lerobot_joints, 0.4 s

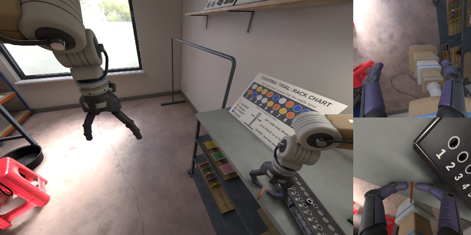R joints 106 52 -121 117 -68 -1 -66, 335 -342 818, 0 0 -100, -78 -63 0, 14, tips 0 -16 130, 0 15 130. L joints 140 13 -121 92 -71 46 -106, 400 177 1058, 0 0 -100, 0 -100 0, 126, tips 0 75 146, 0 -74 147. Torso joints 450. Base. Head -2 36. Camera 113 -4 1334, 80 -3 -59, -3 -100 0
{"right_j1.pos": 106.5, "right_j2.pos": 51.6, "right_j3.pos": -121.1, "right_j4.pos": 117.3, "right_j5.pos": -68.4, "right_j6.pos": -1.2, "right_j7.pos": -66.0, "right_grip.pos": 11, "right_thumb_x.pos": 0.0, "right_thumb_y.pos": -15.6, "right_thumb_z.pos": 129.5, "right_index_x.pos": 0.0, "right_index_y.pos": 14.9, "right_index_z.pos": 130.2, "left_j1.pos": 140.4, "left_j2.pos": 13.4, "left_j3.pos": -121.4, "left_j4.pos": 92.4, "left_j5.pos": -70.8, "left_j6.pos": 45.8, "left_j7.pos": -106.4, "left_grip.pos": 100, "left_thumb_x.pos": 0.0, "left_thumb_y.pos": 74.5, "left_thumb_z.pos": 146.0, "left_index_x.pos": 0.0, "left_index_y.pos": -74.0, "left_index_z.pos": 146.6, "t1.pos": 450.0, "forward.pos": 0.0, "left.pos": 0.0, "turn_left.pos": 0.0, "pan.pos": -1.8, "tilt.pos": 36.2}

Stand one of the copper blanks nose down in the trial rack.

{"right_j1.pos": 106.4, "right_j2.pos": 51.6, "right_j3.pos": -121.1, "right_j4.pos": 117.3, "right_j5.pos": -68.3, "right_j6.pos": -1.3, "right_j7.pos": -66.0, "right_grip.pos": 1, "right_thumb_x.pos": 0.0, "right_thumb_y.pos": -8.9, "right_thumb_z.pos": 130.5, "right_index_x.pos": 0.0, "right_index_y.pos": 7.9, "right_index_z.pos": 131.1, "left_j1.pos": 140.4, "left_j2.pos": 13.3, "left_j3.pos": -121.4, "left_j4.pos": 92.3, "left_j5.pos": -70.8, "left_j6.pos": 45.9, "left_j7.pos": -106.5, "left_grip.pos": 100, "left_thumb_x.pos": 0.0, "left_thumb_y.pos": 74.5, "left_thumb_z.pos": 146.0, "left_index_x.pos": 0.0, "left_index_y.pos": -74.0, "left_index_z.pos": 146.6, "t1.pos": 449.9, "forward.pos": 0.0, "left.pos": 0.0, "turn_left.pos": 0.0, "pan.pos": -1.8, "tilt.pos": 36.2}
